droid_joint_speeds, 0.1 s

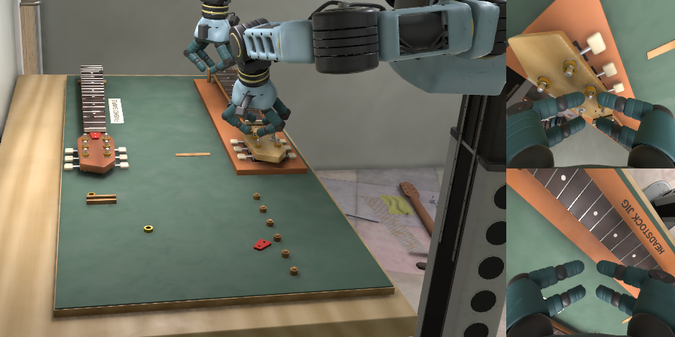R joints 113 55 -123 104 -81 74 82, 474 -265 103, 0 0 -100, -78 63 0, 13, tips 19 -15 109, 19 15 109, -19 14 109, -19 -14 109. L joints 89 30 -103 105 -80 60 46, 395 -5 62, -14 -33 -93, 91 -41 1, 13, tips 19 15 109, 19 -14 109, -19 -14 109, -19 15 109. Torso joints 722. Base. Camera 580 1346 574, -12 -91 -40, -99 10 7

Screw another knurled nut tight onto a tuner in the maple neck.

[0.00, 0.00, 0.00, 0.00, 0.00, 0.00, 0.00, 0.88, 0.000, 0.000, 0.000, 0.000, 0.000, 0.000, 0.000, 0.000, 0.000, 0.000, 0.000, 0.000, 0.17, 0.00, -0.22, 0.48, -1.31, -0.16, 3.23, 0.88, 0.000, 0.000, 0.000, 0.000, 0.000, 0.000, 0.000, 0.000, 0.000, 0.000, 0.000, 0.000, 0.000, 0.000, 0.000, 0.00]
